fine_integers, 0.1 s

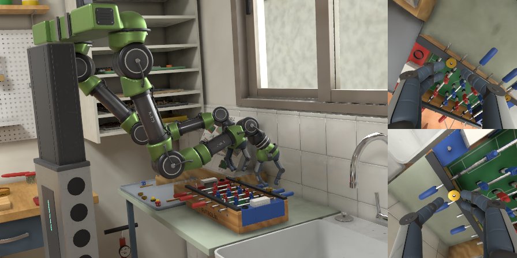R 564 -373 137, 2 -2 -100, -81 59 -3, 31, tips 0 -25 146, 12 24 146, -12 24 147. L 599 -158 157, 1 0 -100, 34 -94 1, 30, tips 0 24 145, 12 -23 146, -12 -23 146. Base. Camera -653 -1521 589, 60 79 -13, 79 -61 -7
56360,-37290,13714,-14234,27852,-415,3133,0,-2484,14566,1151,2358,14609,-1152,2360,14657,59915,-15815,15703,30907,5341,69,3006,0,2411,14513,1152,-2287,14624,-1151,-2324,14622,0,0,0

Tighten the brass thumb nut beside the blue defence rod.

56340,-37268,13204,-14234,27854,-416,2800,0,-2236,14516,1152,2285,14604,-1152,2161,14657,59909,-15817,15708,30907,5342,73,3025,0,2402,14509,1152,-2243,14614,-1151,-2284,14627,14,-7,-2
